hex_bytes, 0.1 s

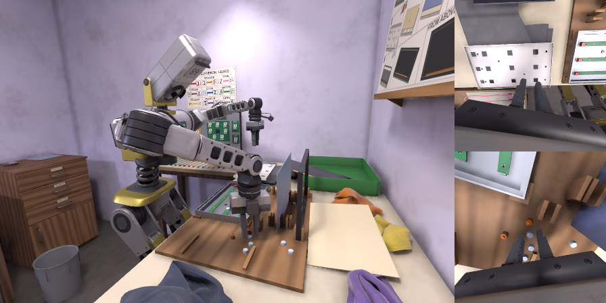R 54 368 599, 0 100 0, 99 0 13, 25. L 144 199 1172, 0 100 0, -61 0 -80, 18. Base. Camera 401, -1 20 98, 100 4 0

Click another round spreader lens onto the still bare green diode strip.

7FF7FF81E800800800C50800800800800800800D64800800800
